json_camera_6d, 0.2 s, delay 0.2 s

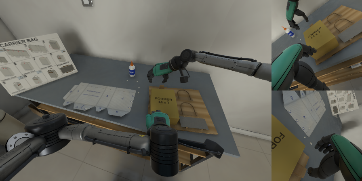R 126 -55 605, 4 44 90, -99 -10 10, 56, tips 14 12 124, 21 82 125, 4 83 125, -13 83 121, -27 85 109. L 95 160 399, 7 67 74, -14 74 -66, 96, tips 15 12 123, 21 -106 124, 4 -106 125, -13 -107 121, -28 -104 102. Base. Head 0 34. Camera 493, 0 -71 -70
{"right": {"position": [0.126, -0.055, 0.605], "rotation": [-0.137, 0.893, -0.428, -0.990, -0.105, 0.099], "gripper": 0.056, "thumb": [0.014, 0.012, 0.124], "index": [0.021, 0.082, 0.125], "middle": [0.004, 0.083, 0.125], "ring": [-0.013, 0.083, 0.121], "little": [-0.027, 0.085, 0.109]}, "left": {"position": [0.095, 0.160, 0.399], "rotation": [0.987, 0.061, -0.147, -0.144, 0.739, -0.659], "gripper": 0.096, "thumb": [0.015, 0.012, 0.123], "index": [0.021, -0.106, 0.124], "middle": [0.004, -0.106, 0.125], "ring": [-0.013, -0.107, 0.121], "little": [-0.028, -0.104, 0.102]}, "base": [0.000, 0.000, 0.000], "head": [-0.002, 0.593]}

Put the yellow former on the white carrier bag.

{"right": {"position": [0.125, -0.055, 0.606], "rotation": [-0.137, 0.893, -0.429, -0.990, -0.104, 0.100], "gripper": 0.056, "thumb": [0.015, 0.011, 0.124], "index": [0.021, 0.083, 0.125], "middle": [0.004, 0.083, 0.125], "ring": [-0.013, 0.083, 0.121], "little": [-0.027, 0.085, 0.109]}, "left": {"position": [0.094, 0.160, 0.400], "rotation": [0.987, 0.060, -0.148, -0.144, 0.738, -0.659], "gripper": 0.096, "thumb": [0.015, 0.012, 0.123], "index": [0.021, -0.106, 0.124], "middle": [0.004, -0.107, 0.125], "ring": [-0.013, -0.107, 0.121], "little": [-0.028, -0.104, 0.102]}, "base": [-0.016, -0.048, 0.028], "head": [-0.002, 0.593]}
